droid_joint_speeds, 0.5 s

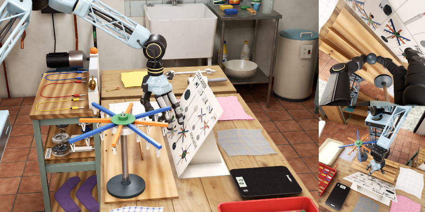R joints -56 49 -55 97 46 59 36, 719 234 959, 1 0 -100, 63 -78 1, 24, tips 0 -25 175, 30 97 175, 0 22 177, -30 95 176. Torso joints 493. Camera 499 -1281 1714, 14 90 -42, 99 -15 0

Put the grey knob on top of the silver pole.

[0.11, -0.39, 0.19, -0.02, -0.47, 0.07, -1.39, 0.94, 0.000, 0.000, 0.000, 0.000, -0.003, 0.000, 0.000, 0.000, 0.000, 0.000, 0.000, 0.000, 0.001]
